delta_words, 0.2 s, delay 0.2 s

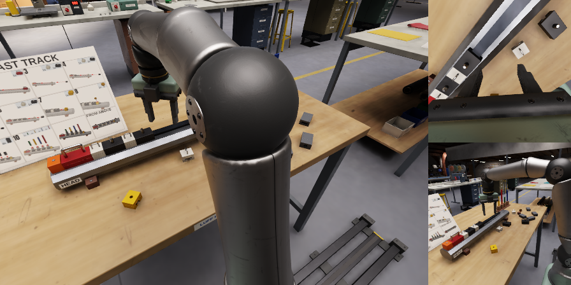R -143 335 491, -1 100 0, 98 1 -17, 60. Base. Head -30 41. Camera 1330, 0 66 76, 100 0 0

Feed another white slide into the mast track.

R right 47 down 42 near 7 ccw 28
